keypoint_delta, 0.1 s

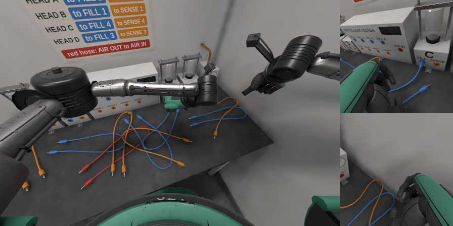R 304 300 350, -15 96 22, 82 0 57, 13, tips 18 27 107, 17 67 108, 7 43 74, -10 40 66, -21 40 59. L 32 376 342, 14 95 28, 90 0 -43, 13, tips 17 -27 107, 17 -67 108, 7 -43 74, -10 -40 66, -21 -39 60. Base. Head 0 47. Camera 1349, 0 78 63, 100 0 0

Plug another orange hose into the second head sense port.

R498499500495501498503501503t500500500i500500500m500500500r500500500l500500500 L497500500506500499497500503t500500500i500500500m500500500r500500500l501500500 B498514531
